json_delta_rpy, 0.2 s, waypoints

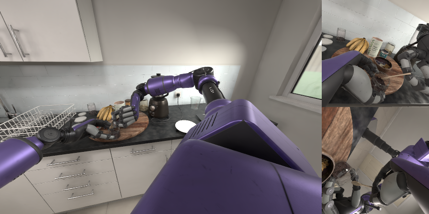R 693 -401 197, 40 89 -21, -88 31 -36, 0, tips 29 71 195, 33 93 198, 12 79 110, -17 75 98, -39 74 89. L 761 -417 71, -48 -68 -56, -82 58 0, 74, tips 26 -30 218, 41 -132 220, 11 -129 219, -17 -75 98, -39 -74 89. Camera 110 -77 569, 50 -76 -41, -83 -55 1

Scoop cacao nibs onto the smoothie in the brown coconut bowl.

{"right": {"position": {"x": 3.2, "y": -1.8, "z": -22.8}, "rotation": {"roll": 0.7, "pitch": 1.0, "yaw": -0.3}, "thumb": {"thumb_x": 2.8, "thumb_y": 14.4, "thumb_z": -6.8}, "index": {"index_x": 1.3, "index_y": -13.4, "index_z": -7.6}, "middle": {"middle_x": 0.0, "middle_y": 0.1, "middle_z": 0.0}, "ring": {"ring_x": -0.2, "ring_y": 0.4, "ring_z": -0.5}, "little": {"little_x": 0.7, "little_y": 0.0, "little_z": 0.1}}, "left": {"position": {"x": 0.1, "y": -0.2, "z": -0.9}, "rotation": {"roll": 0.1, "pitch": 0.0, "yaw": -0.1}, "grip": 0.35, "thumb": {"thumb_x": -0.5, "thumb_y": -15.8, "thumb_z": -2.0}, "index": {"index_x": -1.2, "index_y": 9.0, "index_z": -1.2}, "middle": {"middle_x": -0.2, "middle_y": 7.1, "middle_z": -2.2}, "ring": {"ring_x": -0.6, "ring_y": 0.0, "ring_z": -0.1}, "little": {"little_x": 0.7, "little_y": 0.1, "little_z": 0.1}}}
